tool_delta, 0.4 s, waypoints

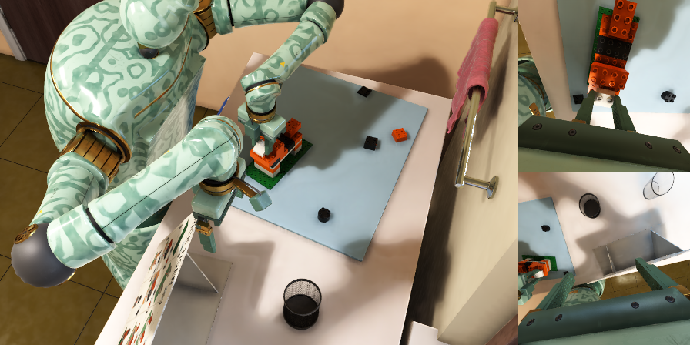R -81 816 480, 0 100 0, -38 0 -92, 110. L -17 1048 825, -1 100 1, 77 1 -63, 30. Base. Camera 1868, -2 82 58, 100 2 0

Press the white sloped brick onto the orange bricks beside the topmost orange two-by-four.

R500500500500500500500 L501500502500500500470 B500500500
